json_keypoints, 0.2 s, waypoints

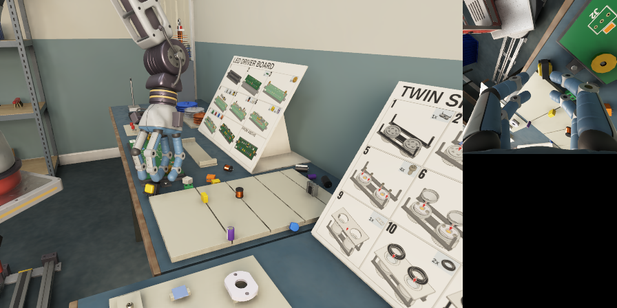R 461 -336 56, -39 -7 -92, 91 -15 -38, 33, tips 18 -25 147, 18 24 147, -18 25 147, -18 -24 147. Base. Camera -45 -692 339, 87 32 -37, 35 -94 0
{"arm": {"points": [507.5, -327.3, 165.8, 436.5, -331.6, 65.7, 484.8, -339.6, 45.7], "thumb": [18.2, -24.5, 147.0], "index": [18.4, 24.4, 146.8], "middle": [-18.4, 24.5, 146.7], "ring": [-18.4, -24.4, 146.8]}, "base": [0.0, 0.0, 0.000]}

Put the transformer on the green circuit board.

{"arm": {"points": [498.6, -318.3, 160.2, 435.5, -332.1, 55.6, 485.7, -339.1, 39.7], "thumb": [18.2, -24.6, 146.4], "index": [18.4, 24.0, 146.8], "middle": [-18.4, 24.9, 146.7], "ring": [-18.4, -24.0, 146.7]}, "base": [-0.2, -0.2, 0.000]}
